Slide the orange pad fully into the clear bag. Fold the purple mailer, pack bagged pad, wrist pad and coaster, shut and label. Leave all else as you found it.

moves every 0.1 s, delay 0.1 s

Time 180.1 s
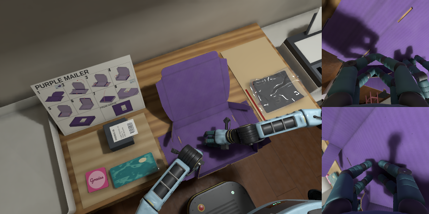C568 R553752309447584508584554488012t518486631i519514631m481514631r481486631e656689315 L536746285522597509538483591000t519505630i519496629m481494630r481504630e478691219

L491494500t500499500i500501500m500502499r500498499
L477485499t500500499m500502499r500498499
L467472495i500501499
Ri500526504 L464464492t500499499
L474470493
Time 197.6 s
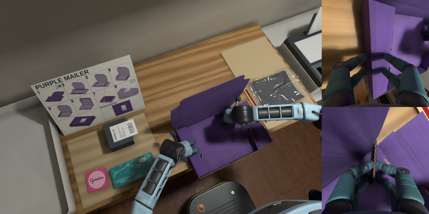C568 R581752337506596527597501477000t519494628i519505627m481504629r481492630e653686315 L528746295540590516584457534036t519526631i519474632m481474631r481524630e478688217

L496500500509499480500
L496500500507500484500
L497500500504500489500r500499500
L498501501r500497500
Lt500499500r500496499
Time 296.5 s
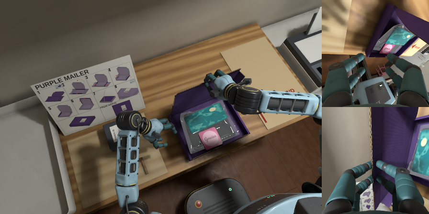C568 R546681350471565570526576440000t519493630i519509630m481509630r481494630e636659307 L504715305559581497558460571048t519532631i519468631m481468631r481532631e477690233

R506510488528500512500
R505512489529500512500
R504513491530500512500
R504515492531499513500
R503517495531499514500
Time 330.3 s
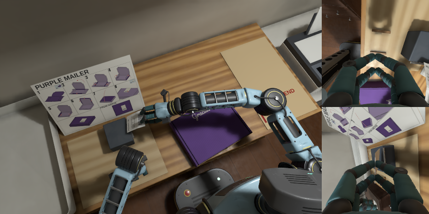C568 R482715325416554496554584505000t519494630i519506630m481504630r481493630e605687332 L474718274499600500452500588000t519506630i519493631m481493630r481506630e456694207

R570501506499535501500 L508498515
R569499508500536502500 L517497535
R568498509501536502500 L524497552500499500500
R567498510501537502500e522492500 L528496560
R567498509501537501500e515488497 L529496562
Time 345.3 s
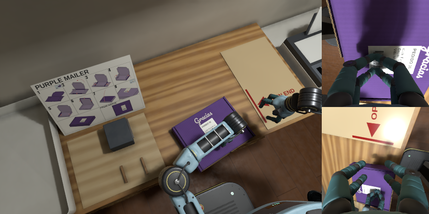C568 R614717335486597522551526418040t518472631i519528631m481528631r481472631e692684299 L565743310500600499448500585000t519504630i519494630m481495630r481505630e508686260

L481487490
L469491483e473493479
L461497480
L460501480
L471506486500500500500
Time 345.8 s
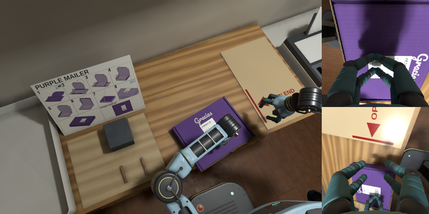C568 R614717335486597522551526418040t518472631i519528631m481528631r481472631e692684299 L556740306500600500447500585000t519503630i519494631m481495630r481505630e500684254

L484510492
L495511496t500484490i500527483m500525484r500475484
L499509499t500490495i500518491m500516491r500484491
L498505504500502500500t500497498i500508496m500506496r500494496
L496503509500503500500t500500499i500503499m500501499r500498499
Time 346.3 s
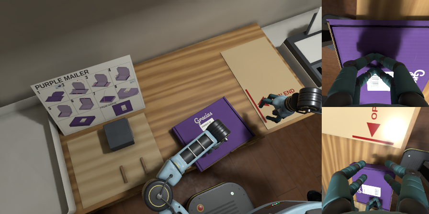C568 R614717335486597522551526418040t518472631i519528631m481528631r481472631e692684299 L549743303500600500447500585000t519504630i519494630m481495630r481505630e494685249

L494503513500504500500r500498499
L493503515500504500500i500503499r500498499
L492503516501504500500t500499500
L492503516501505500500
L492503516501505500500
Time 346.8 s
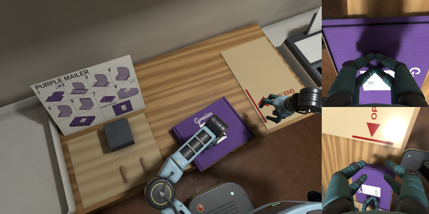C568 R614717334486597522551526418040t518472631i519528631m481528631r481472631e692684299 L547743307500600499452501588000t519506630i519492631m481493630r481506630e496686251

L493504515501504500500t500495498i500509496m500508496r500492497
L495504511501503500500t500488494i500521489m500520489r500481490
Lt500481489i500530481m500529481r500472482
Lr500473482
L499503501
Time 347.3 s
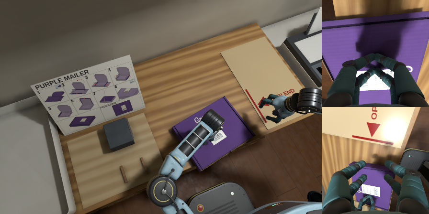C568 R614717334486597522551526418040t518472631i519528631m481528631r481472631e692684299 L545743312500600500457500590000t519504629i519494630m481494630r481504629e498687253

hold
Lt500482489i500529481
L499497500m500529481r500473482
L499485500t500481489i500530481m500530481
L497473497t500483491i500527484m500527484r500475485
L493466491t500492496i500516492m500516492r500486493
L484467481t500506500i500499499m500498499r500503499
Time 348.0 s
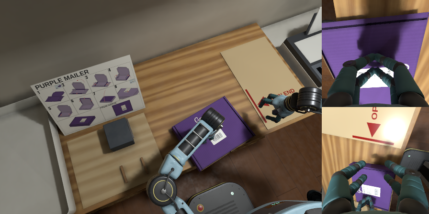C568 R614717335486597521551526418040t518472631i519528631m481528631r481472631e692684299 L545740313500600500457500590000t519504629i519494630m481494630r481504630e498685252

L474470472t500510502i500493501m500492501r500509501
L467473465t500512501i500489501m500489501r500512501
L463473462t500509501
L462474460t500509500i500490500m500490500r500510500
L462474460i500493500r500507500
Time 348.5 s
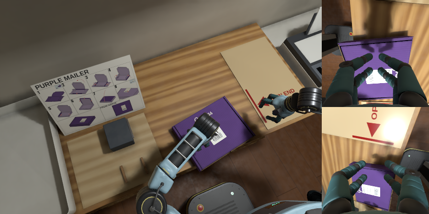C568 R614717335486597521551526418040t518472631i519528631m481528631r481472631e692684299 L534727302500600501457499590014t519516631i519485631m481485631r481515631e489681241

L463474460t500508500i500491500m500491500r500509500
L463474460i500494500m500494500e483497458
L469479467
L481487479
L492494490
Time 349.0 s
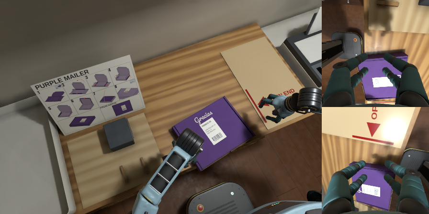C568 R614717335486597522551526418040t518472631i519528631m481528631r481472631e692684299 L519716286500600501457499590034t519525631i519475631m481475631r481525631e479680222

hold
hold
hold
R486504483503500501500i500501500m500501500r500499500
R471509468506501503500t500499500i500502500m500502500r500498500
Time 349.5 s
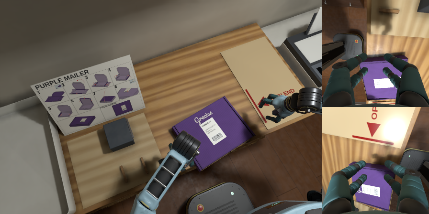C568 R614717335486597522551526418040t518472631i519528631m481528631r481472631e692684299 L516715284500600500457500590035t519526631i519475631m481475631r481526631e479680220

R460513456508501504500
R456513453508500505500t500498500i500502500e477491512
R456514452508500506500m500501500e471488513
R456514452507500506500t500498500i500502500m500502500r500498500
R456515452507500506500
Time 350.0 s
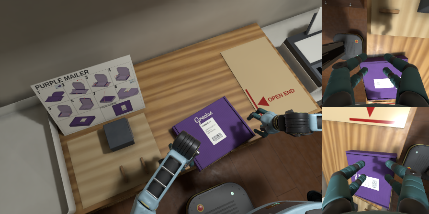C568 R599722319482593532549537421044t518470631i519530631m481530631r481470631e684681303 L516715284500600500457500590035t519526631i519475631m481475631r481526631e479680220

R456514452507500506500m500502500
R456515452508500506500t500499500
R458516454507499505500
R463520461506499504500e442492505
R470524470504499503500
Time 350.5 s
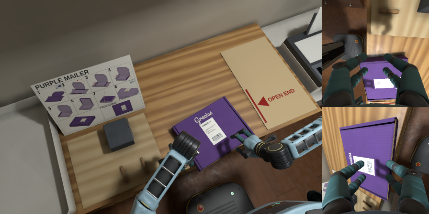C568 R580728300475587543545549426046t518469631i519531631m481532631r481469631e662676309 L516715284500600500457500590035t519526631i519475631m481475631r481526631e479680220

R477528480
R482530486
R485531491
R487528494500501501500
R490520502
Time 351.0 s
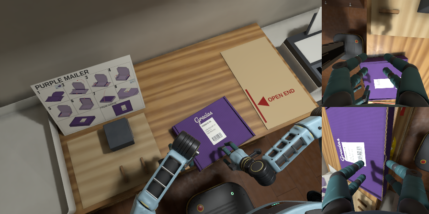C568 R569740291473585546544553428047t518468631i519531631m481532631r481469631e644677310 L516715284500600500457500590035t519526631i519475631m481475631r481526631e479680220

R492510509500502501500
R493503514500503501500
R493500516500504501500
R493499517500504500500
R494500517500503500500
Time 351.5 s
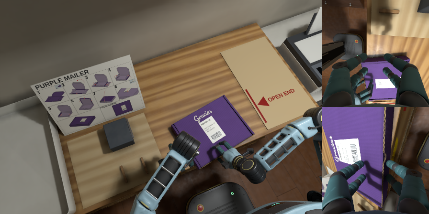C568 R565745295474585546541553426047t518468631i519531631m481532631r481469631e641680310 L516715284500600500457500590035t519526631i519475631m481475631r481526631e479680220

R494500517500503500500
R494500517500503500500e500499500
R496499512
Rm500499500
hold
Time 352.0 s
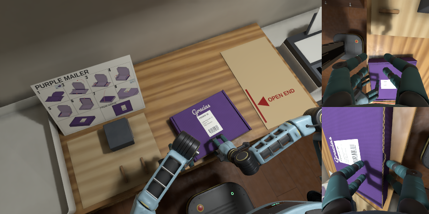C568 R562745302477585547538552424047t518468631i519531631m481532631r481469631e640681310 L516715284500600500457500590035t519526631i519475631m481475631r481526631e479680220

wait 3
R502500500
Rm500498500
hold
hold
R505490494
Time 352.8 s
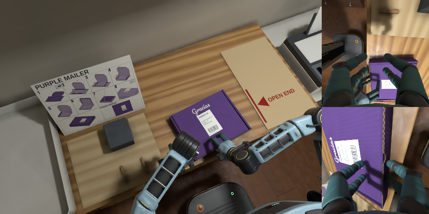C568 R562745303477585547538553424047t518468631i519532631m481532631r481469631e641680310 L516715284500600500457500590035t519526631i519475631m481475631r481526631e479680220

R509478491
R516462495
R523452505m500501500
R532454518498500499500m500501500
R540463528495499497500
